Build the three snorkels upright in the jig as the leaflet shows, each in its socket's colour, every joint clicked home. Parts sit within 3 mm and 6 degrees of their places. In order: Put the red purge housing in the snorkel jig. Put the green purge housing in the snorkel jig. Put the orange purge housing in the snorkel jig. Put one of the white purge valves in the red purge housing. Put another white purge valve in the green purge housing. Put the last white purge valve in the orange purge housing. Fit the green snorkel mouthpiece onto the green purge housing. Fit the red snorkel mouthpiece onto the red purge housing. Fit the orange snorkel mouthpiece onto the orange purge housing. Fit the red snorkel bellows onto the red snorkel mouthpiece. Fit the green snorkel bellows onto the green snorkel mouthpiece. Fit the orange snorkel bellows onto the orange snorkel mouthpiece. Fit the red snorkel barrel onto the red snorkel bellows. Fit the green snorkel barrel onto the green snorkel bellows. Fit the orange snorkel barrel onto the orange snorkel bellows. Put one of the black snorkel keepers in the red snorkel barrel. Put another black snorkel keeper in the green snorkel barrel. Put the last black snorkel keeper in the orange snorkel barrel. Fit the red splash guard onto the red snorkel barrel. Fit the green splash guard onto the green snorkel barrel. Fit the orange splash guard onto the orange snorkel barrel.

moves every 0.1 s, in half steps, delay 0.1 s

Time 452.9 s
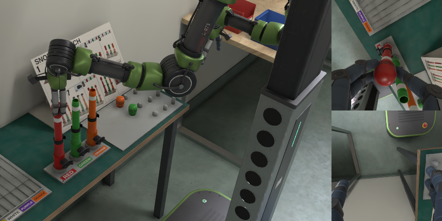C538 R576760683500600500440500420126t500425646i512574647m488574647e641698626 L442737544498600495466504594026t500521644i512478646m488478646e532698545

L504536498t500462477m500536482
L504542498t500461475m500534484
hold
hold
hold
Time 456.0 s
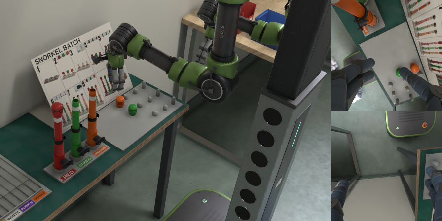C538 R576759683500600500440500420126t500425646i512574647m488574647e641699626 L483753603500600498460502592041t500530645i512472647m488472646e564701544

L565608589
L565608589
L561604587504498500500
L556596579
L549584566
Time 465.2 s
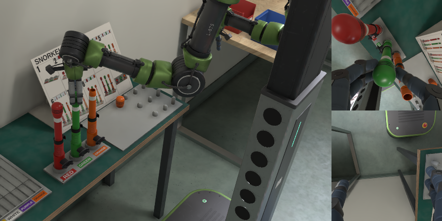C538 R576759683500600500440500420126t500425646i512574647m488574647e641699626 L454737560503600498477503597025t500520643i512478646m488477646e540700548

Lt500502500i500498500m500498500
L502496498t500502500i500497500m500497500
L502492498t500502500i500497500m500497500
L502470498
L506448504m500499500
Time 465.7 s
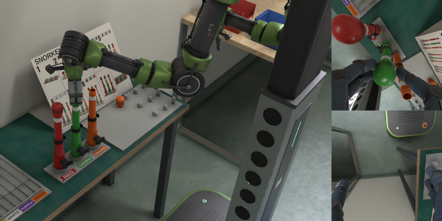C538 R576759683500600500440500420126t500425646i512574647m488574647e641699626 L454737560503600498477502597033t500524644i512474646m488473646e540700548

L514436527500498500500t500503501i500498500m500499500
L526438556500496500500t500504501
L539464589500494500500t500504501i500498500
L550494612500492502500t500503501
L555524625502490502500t500502501
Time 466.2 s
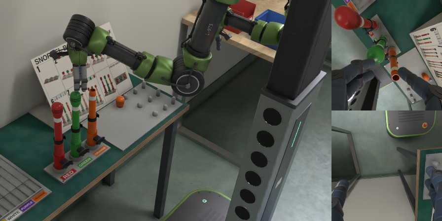C538 R576759683500600500440500420126t500425646i512574647m488574647e641698626 L456728566503600498476502597038t500527644i512472646m488472646e540700549

L556544627502490502500t500502501
L555562623502490502500
L551574616502492502500
L550584610502492502500
L548592606502492502500
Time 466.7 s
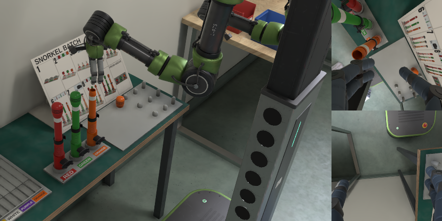C538 R576759683500600500440500420126t500425646i512574647m488574647e641698626 L467737592502600498469502595041t500530646i512471646m488472646e550701550

L546596604502492502500
L546600602502492502500
L544600602502492502500
L544600602504492502500
L544600602
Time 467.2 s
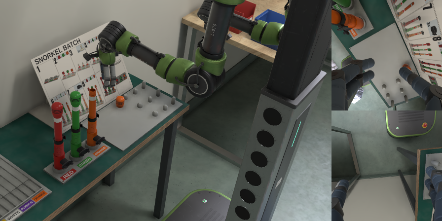C538 R576760683500600500440500420126t500425646i512574647m488574647e641699626 L475756611501600498464502593042t500530646i512471646m488472646e554701550

L544598602502494502500
L544598600502494502500
L543594596502492502500
L539586587
L535576573502494502500
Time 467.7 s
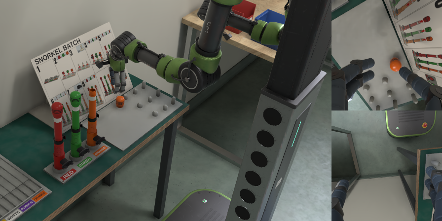C538 R576760683500600500440500420126t500425646i512574647m488574647e641699626 L483775631500600499460501592042t500530646i512471646m488472646e550701554

L524564552
L516552531
L509536513
hold
hold
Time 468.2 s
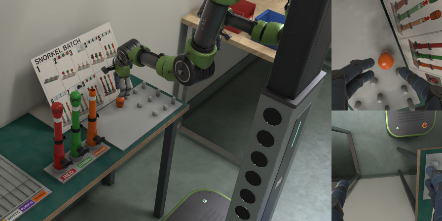C538 R576760683500600499440500420126t500425646i512574647m488574647e641698626 L487786639500600499458501591042t500530646i512471646m488472646e546700561

hold
hold
L500514498
L498530498502498500500
L498544498
L498550498
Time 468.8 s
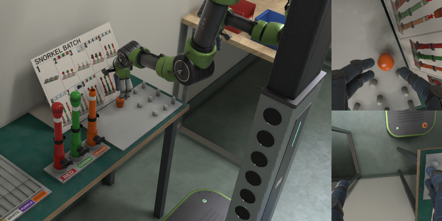C538 R577760683500600499440500420126t500425646i512574647m488574647e641698626 L487788639500600500458500591042t500530646i512471646m488472646e545700561

L500548500
L502542498
L502528498
hold
hold
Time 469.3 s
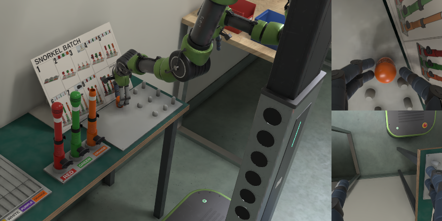C538 R576760683500600499440500420126t500425646i512574647m488574647e641698626 L487797639500600500457500590042t500530646i512471646m488472646e542699565

hold
hold
Lt500495500i500503501m500503501
Lt500489500i500511501m500510501
L502496500t500495499i500503500m500503500
L500492498t500497500i500503500m500503500
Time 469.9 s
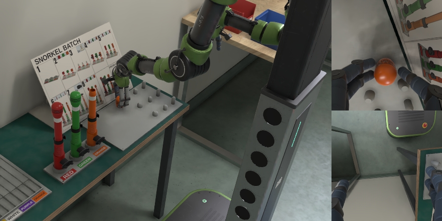C538 R576760683500600499440500420126t500425646i512574647m488574647e641698626 L487797639500600500457499591038t500528646i512472647m488473647e542699565

L499472492500502500500t500495498i500504498m500505498
L496448480500504500500t500487496i500511497m500511497
L487422457500508500500t500481493i500516495m500516495
L479404432500510500500t500480493i500516495m500516495
L475392414498514498500t500481493
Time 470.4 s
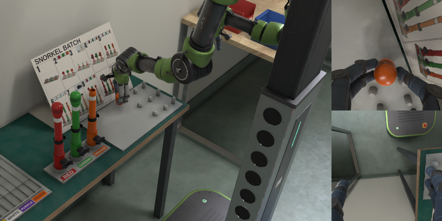C538 R576760683500600499440500420126t500425646i512574647m488574647e641698626 L486793638500600500459499591028t500522645i512477646m488477647e545700561

L471386404498514498500
L470384399498516500500
L468382399498516500500
L470382397498516500500
L470382397498516500500
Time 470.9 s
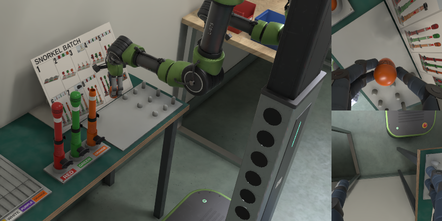C538 R576760683500600499440500420126t500425646i512574647m488574647e641698626 L481773622500600500466500594027t500522645i512478646m488477647e553701551

L470384397498516500500
L470384397498518500500
L468384397498518500500
L468384397498516500500
L466388395498516500500
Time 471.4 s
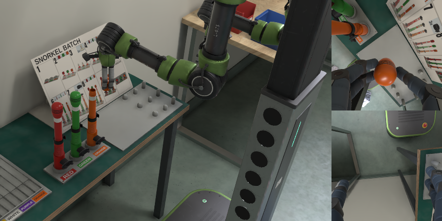C538 R576760683500600499440500420126t500425646i512574647m488574647e641699626 L474749601500600500478500598027t500522645i512478646m488477647e556701548

L466394395498516500500
L468414397496516498500
L471438406496516498500
L478472426
L486502451498508500500
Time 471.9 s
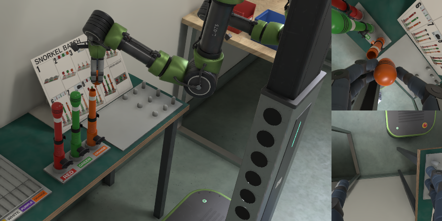C538 R576760683500600499440500420126t500425646i512574647m488574647e641699626 L468730582500600499488501599027t500522645i512478646m488477647e551701550

L494512473
L499512488
hold
hold
hold
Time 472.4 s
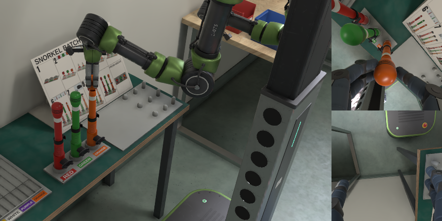C538 R576759683500600500440500420126t500425646i512574647m488574647e641698626 L466731576500600498492502600027t500522645i512478646m488477647e549701550

hold
L502504500502500498500
L502512498
L504520498
L504526498
L504530500
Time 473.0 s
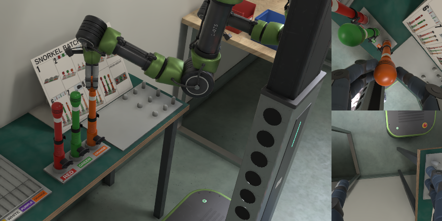C538 R576760683500600500440500420126t500425646i512574647m488574647e641698626 L466732575501600499492501600027t500522645i512478646m488477647e549701550

L502528500
L502520500
hold
L502504498
hold
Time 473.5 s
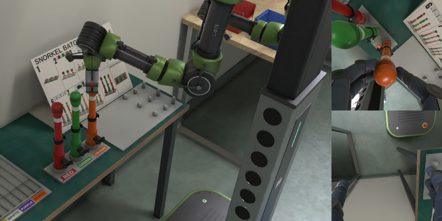C538 R576760683500600500440500420126t500425646i512574647m488574647e641698626 L466737576501600499492501600027t500522645i512478646m488477646e550701549

hold
L502512498t500478491i500519494m500520493
L500520498t500466481i500530487m500530486
L502528498t500460475i500535483m500536483
L502534498m500536483
L502534498t500461475m500535483
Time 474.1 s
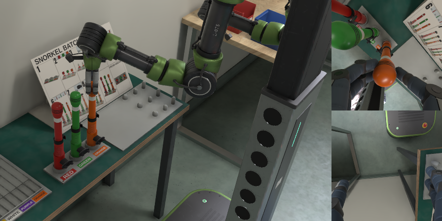C538 R577760683500600500440499420126t500425646i512574647m488574647e641698626 L466738576500600499492501600025t500520643i512478646m488478646e550701549

hold
L502530498
hold
hold
L502520498t500479491i500519494m500519494
L502510498t500500501i500501500m500501500
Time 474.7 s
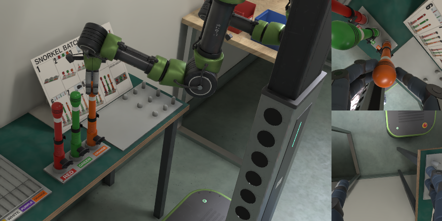C538 R577760683500600500440499420126t500425646i512574647m488574647e641698626 L466738576500600498492502600025t500520643i512478645m488477645e550701549

L502506498t500501500i500499500m500499500
L502502498t500502500i500498500m500498500
L500494498t500502499i500497500m500497500
L502486498t500505500i500496500m500496500
L504470498t500507502i500495501m500495501
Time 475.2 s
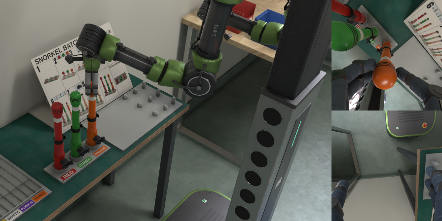C538 R576760683500600500440500420126t500425646i512574647m488574647e641699626 L466739576501600499492501600032t500523643i512474646m488474646e550701549

L506452500i500497501m500497501
L520436506
L537430511t500502501
L563438519
L582452524
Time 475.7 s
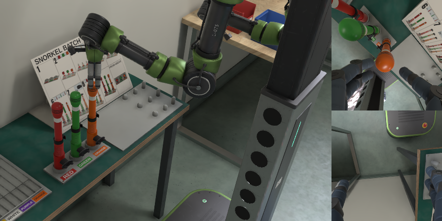C538 R576759683500600500440500420126t500425646i512574647m488574647e641699626 L468729577501600499492501600043t500530645i512470647m488470647e550701549

L588466527
L584476525
L569484521
L553490516
L533494509
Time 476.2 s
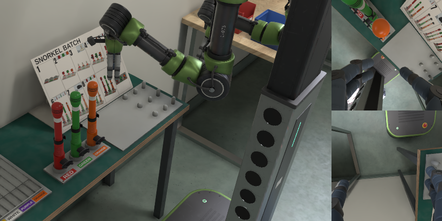C538 R577759683500600500440500420126t500425646i512574647m488574647e641698626 L483723581501600499492501600044t500531646i512470647m488470647e561701548

hold
hold
hold
hold
hold
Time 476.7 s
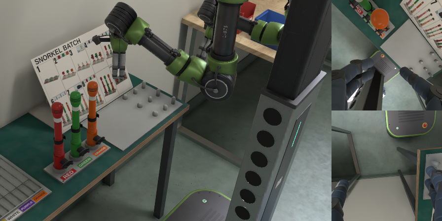C538 R576759683500600500440500420126t500425646i512574647m488574647e641699626 L486723582501600499492501600044t500531646i512470647m488470647e564701547

hold
hold
hold
hold
hold
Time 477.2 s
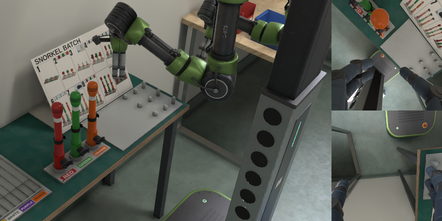C538 R576760683500600500440500420126t500425646i512574647m488574647e641699626 L486723582501600499492501600044t500531646i512470647m488470647e564701547

done
